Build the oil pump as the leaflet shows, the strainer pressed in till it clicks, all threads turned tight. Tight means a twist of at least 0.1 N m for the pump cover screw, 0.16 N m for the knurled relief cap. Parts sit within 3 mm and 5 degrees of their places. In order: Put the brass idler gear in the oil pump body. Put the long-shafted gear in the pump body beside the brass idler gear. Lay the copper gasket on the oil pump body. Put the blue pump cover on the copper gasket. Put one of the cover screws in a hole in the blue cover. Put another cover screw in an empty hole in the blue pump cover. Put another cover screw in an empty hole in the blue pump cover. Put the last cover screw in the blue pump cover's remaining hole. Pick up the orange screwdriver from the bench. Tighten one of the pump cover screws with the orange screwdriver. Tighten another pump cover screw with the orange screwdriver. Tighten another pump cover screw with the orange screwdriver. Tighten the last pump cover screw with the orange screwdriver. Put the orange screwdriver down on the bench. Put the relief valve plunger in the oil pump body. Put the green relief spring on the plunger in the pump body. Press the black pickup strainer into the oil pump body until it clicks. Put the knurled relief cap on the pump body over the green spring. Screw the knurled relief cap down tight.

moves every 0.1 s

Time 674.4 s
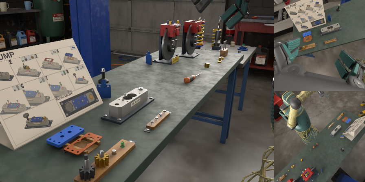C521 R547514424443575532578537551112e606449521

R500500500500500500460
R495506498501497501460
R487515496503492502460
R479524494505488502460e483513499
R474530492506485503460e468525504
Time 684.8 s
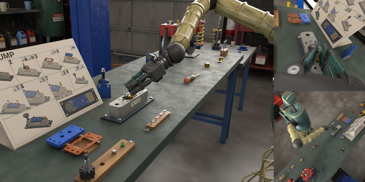C521 R494590498423553464457500590011e593510614

hold
R500500499500500500515
hold
hold
hold
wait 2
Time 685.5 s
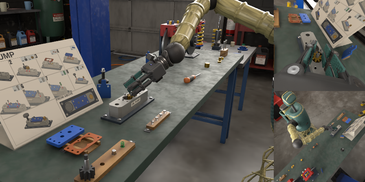C521 R494590498423553464457500590026e593510614

hold
hold
R500490500
R500481498500500500504
R499479492
R497484485
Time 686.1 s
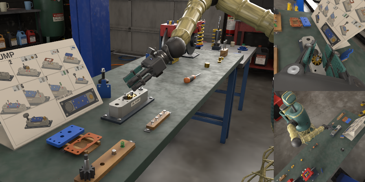C521 R494583496423553464457500590030e594504612

R495492474
R493498463
R492502453500499500500
R491503448
R491502446
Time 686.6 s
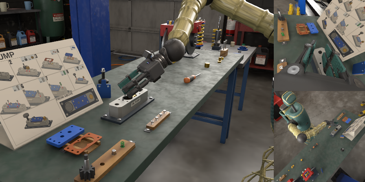C521 R490583474424553463457500590030e582503597

R491503446e472503456
R491502446500499501500e474503453
R491502446
R491502446
R491502446500499500500
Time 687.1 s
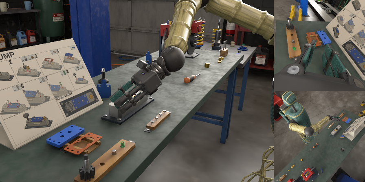C521 R485584444424553462456500590030e568505572

R491502446
R491503447
R491503446e487507452
R491502446499499501500e489507451
R491501446
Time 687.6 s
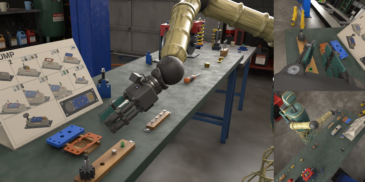C521 R481586418424553461455500589030e561509545

R491502447
R491502449500499500500
R492502452
R494501462e495519470
R496501474e493525485
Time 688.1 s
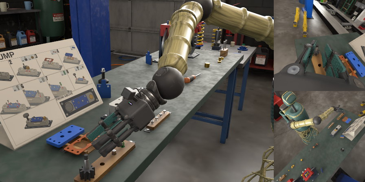C521 R477587390425553461454500589030e558515521

R496500489e495518496
Re498507500
R501499500
hold
hold
hold
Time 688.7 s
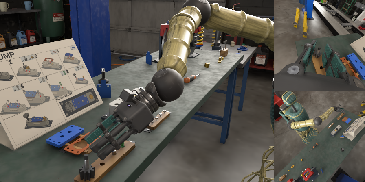C521 R476587389425553461454501589030e556520520

R500500500
R499501501
hold
R500500500
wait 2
R493504496e497514500
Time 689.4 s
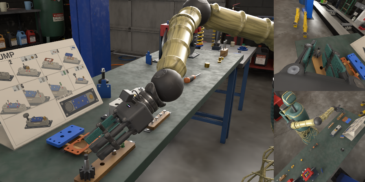C521 R476588389425553461454501589030e556520520

R486508493e493530498
R484510492e492537497
R486508493e494533497
R493504496e497520499
R498501499e499507501
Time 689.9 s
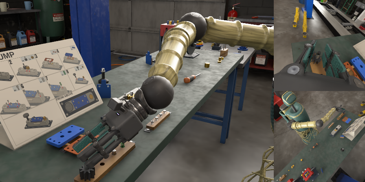C521 R469591386425553461454501589030e553535518

Re500500501
R500500500
hold
R500500500500500500470
hold
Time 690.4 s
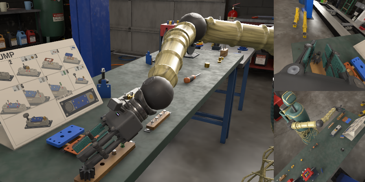C521 R469592386425553461454501589028e553535518

hold
hold
hold
hold
R501496500
R501493500
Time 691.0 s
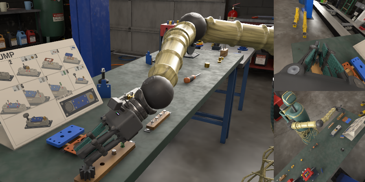C521 R469591386425553461454501589011e553535519

R500490500
R500489501
R501487507
R504485514
R506486526
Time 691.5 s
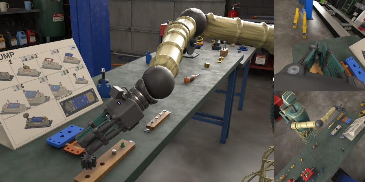C521 R470585389425553461454500589011e554531522

R507489536
R508492544
R510493549
R510493551
R510493551
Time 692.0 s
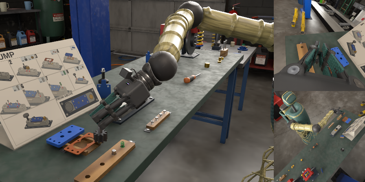C521 R475581412425552460454500589011e556525546

R510493551
R510493551
R510493551
R510493551
R510493551
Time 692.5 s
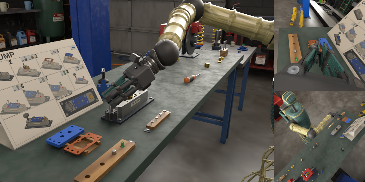C521 R480577439425552460454500589011e563521572

R510492551
R511492551500501500500
R511493551
R510493551
R509493551
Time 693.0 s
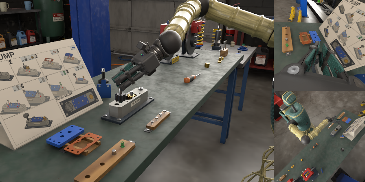C521 R486572469424552461455500589011e576517596

R509494548
R509497545
R508503537
R506510530
R504515520
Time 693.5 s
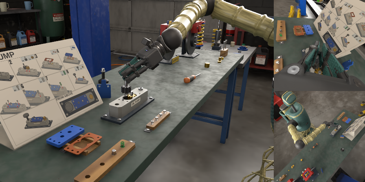C521 R490574489424552461455500589011e589517614

R502514513
R501509506
hold
R501500500
hold
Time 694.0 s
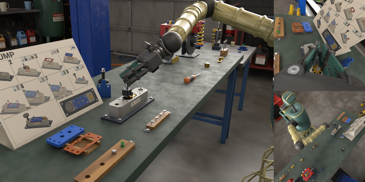C521 R490578491424552461455500589011e590520616

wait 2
R500500499
R500502500
R500505500
R500506500
R500505499
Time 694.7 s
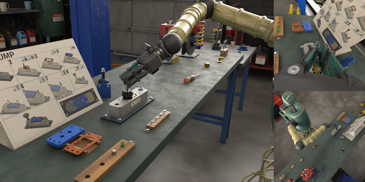C521 R490580491424552461455500589011e590521617

R501505499
R501505500
R500505500
R500505500
R500506500
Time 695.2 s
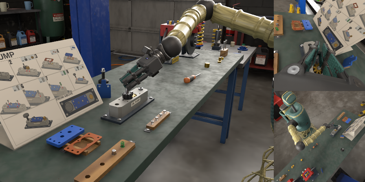C521 R490582491424552461455500589011e589524617

R500505500
R500505500
R500505499
R500505499
R500505500
